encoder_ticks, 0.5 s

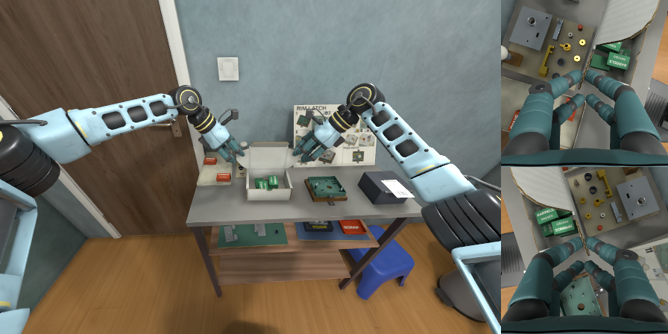R joints 85 22 -55 55 -88 92 -138, 623 -96 125, 10 55 -83, 98 -17 0, 0, tips 19 -8 132, 19 8 132, -19 7 132, -19 -8 131. L joints 114 40 -107 80 -56 62 -120, 593 116 124, 24 -50 -83, -90 -44 0, 0, tips 19 7 132, 19 -10 132, -19 -7 131, -19 10 131. Torso joints 451. Base. Camera 140 11 428, 79 10 -61, 13 -99 0
3017,2299,1428,2669,1049,3093,477,0,19,-8,132,19,8,132,-19,7,132,-19,-8,131,3344,2503,836,2960,1410,2758,685,0,19,7,132,19,-10,132,-19,-7,131,-19,10,131,451,0,0,2048

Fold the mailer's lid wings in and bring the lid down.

2977,2371,1419,2857,1001,3025,713,0,19,3,126,19,-10,123,-19,-9,123,-19,8,124,3418,2520,760,3074,1339,2665,913,0,19,-3,127,19,5,125,-19,8,124,-19,-5,125,451,0,0,2048
